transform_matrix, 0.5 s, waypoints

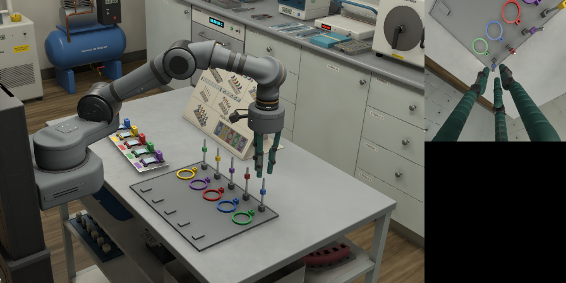R 541 -299 147, -1 -1 -100, 4 100 -1, 29. Base. Camera -405 -1285 951, 54 70 -47, 80 -60 2
matrix: -0.999 0.035 -0.005 0.541 0.035 0.999 -0.011 -0.299 0.005 -0.011 -1.000 0.147; gripper: 0.029
base: 0.000 0.000 0.000

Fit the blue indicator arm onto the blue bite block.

matrix: -1.000 0.009 0.007 0.542 0.009 1.000 -0.008 -0.298 -0.007 -0.008 -1.000 0.082
